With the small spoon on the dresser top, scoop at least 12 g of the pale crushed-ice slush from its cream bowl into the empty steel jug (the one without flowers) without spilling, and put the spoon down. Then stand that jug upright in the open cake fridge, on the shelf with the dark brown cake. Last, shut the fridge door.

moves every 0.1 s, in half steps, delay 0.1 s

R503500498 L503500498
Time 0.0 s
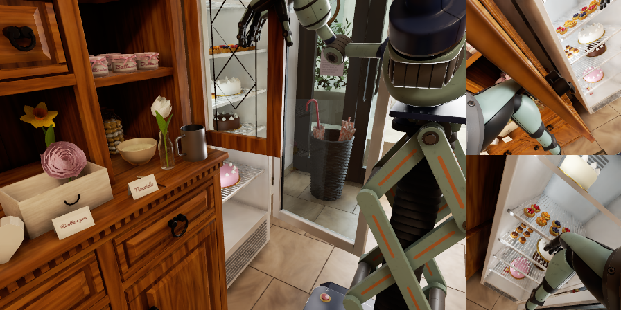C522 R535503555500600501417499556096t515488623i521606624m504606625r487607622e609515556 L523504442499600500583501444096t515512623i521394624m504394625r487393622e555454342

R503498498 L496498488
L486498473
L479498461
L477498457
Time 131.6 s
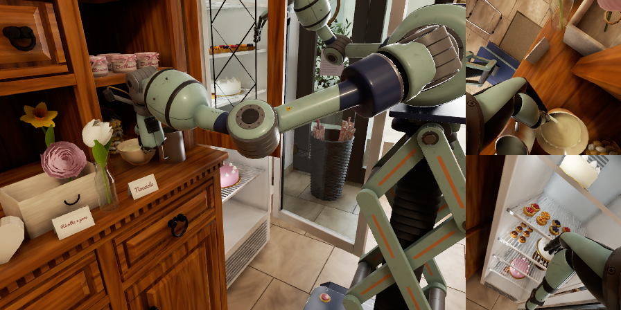C522 R536503555500600501417499556096t515488623i521606624m504606625r487607622e610515556 L433571446454554570460416538000t515460624i516445625m507455562r490457555e514541381

L510498493531500522500
L510496493531500522500
L509488489530500521500
L511482487527502517500
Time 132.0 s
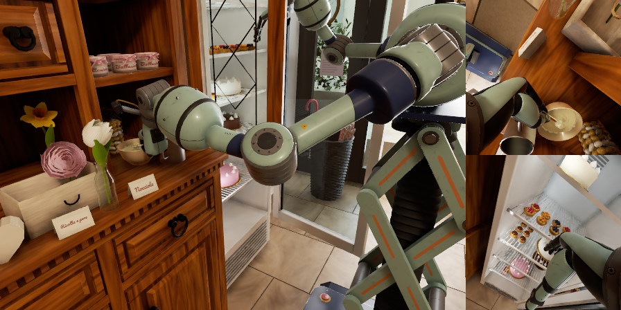C522 R536503555500600501417499556096t515488623i521606624m504606625r487607622e610515556 L434569445447529579475405518000t515460624i516445625m507455562r490457555e521549367

L509482489520500515500
L506484491510500507500
L505488494
L505488497
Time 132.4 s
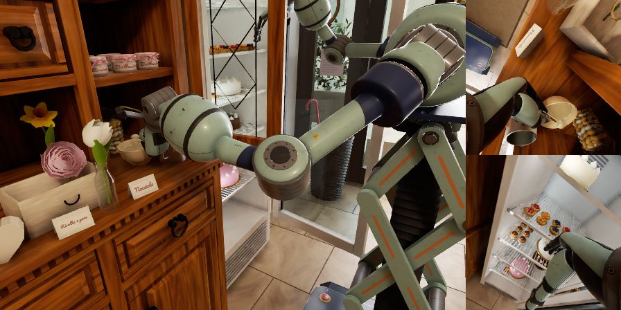C522 R536503555500600501417499556096t515488623i521606624m504606625r487607622e610515556 L435565443445515582483402507000t515460624i516445625m507455562r490457555e525553360

L503490498503500500500
L506490498504500502500
L510492497505500504500
L515494497510500507500
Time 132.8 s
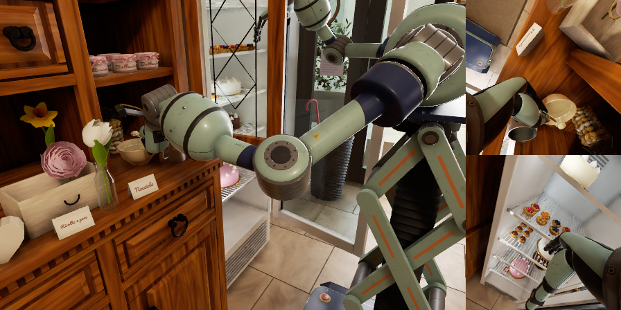C522 R536503555500600501417499556096t515488623i521606624m504606625r487607622e610515556 L436563444445513583484401505000t515460624i516445625m507455562r490457555e525553360

L518498497515500511500
L518498497515500511500
L513498498512500506500
L509498499508500504500
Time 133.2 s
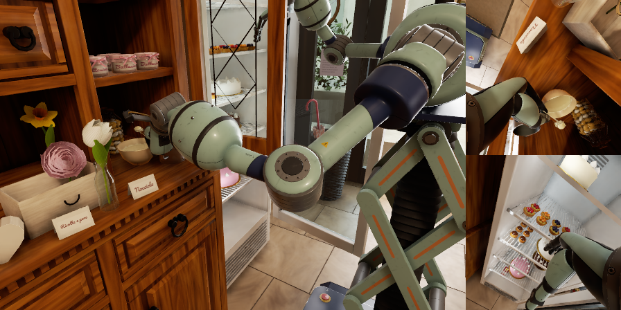C522 R536503555500600501417499556096t515488623i521606624m504606625r487607622e610515556 L438562443445501583491401496000t515460624i516445625m507455562r490457555e529556356

hold
hold
hold
hold
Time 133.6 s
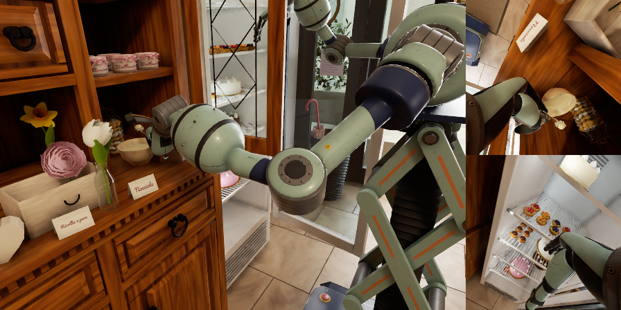C522 R536503555500600501417499556096t515488623i521606624m504606625r487607622e610515556 L439562444445499583492401493000t515460624i516445625m507455562r490457555e530557355

hold
hold
L502500496
hold
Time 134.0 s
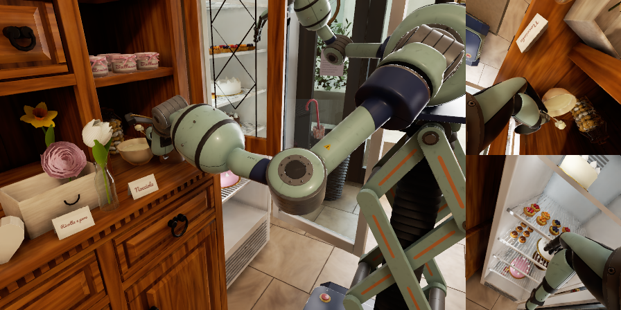C522 R536503555500600501417499556096t515488623i521606624m504606625r487607622e610515556 L439562444445499583492401493000t515460624i516445625m507455562r490457555e530557355

hold
hold
hold
hold
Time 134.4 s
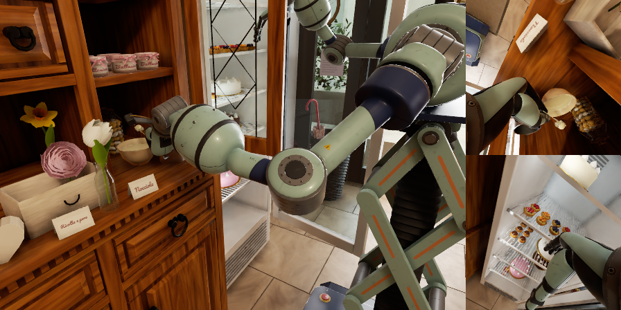C522 R536503555500600501417499556096t515488623i521606624m504606625r487607622e610515556 L439562444445499583492401493000t515460624i516445625m507455562r490457555e530557355

L510498497
L519496499
L530494501499504498500
L541494503499508498500
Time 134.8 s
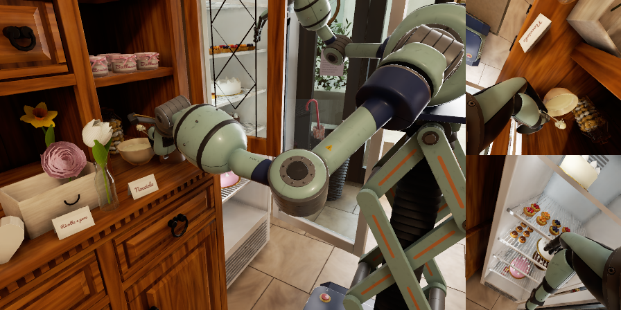C522 R536503555500600501417499556096t515488623i521606624m504606625r487607622e610515556 L441562444445499584492401494000t515460624i516445625m507455562r490457555e531557354

L550496501500512500500
L553498502500516500500
L551498503500514500500
L547498503499510498500e498500501
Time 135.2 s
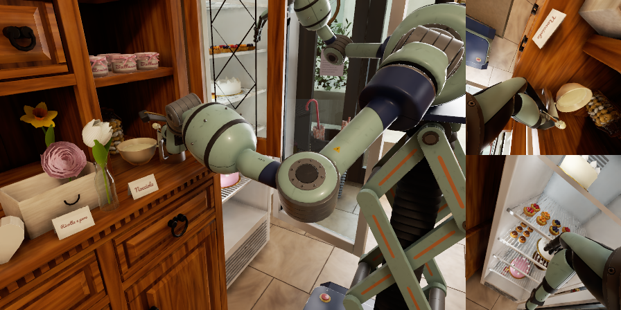C522 R536503555500600501417499556096t515488623i521606624m504606625r487607622e610515556 L452562445454500589491401495000t515460624i516445625m507455562r490457555e534557349

L536498502
L524498500
L514498500
hold
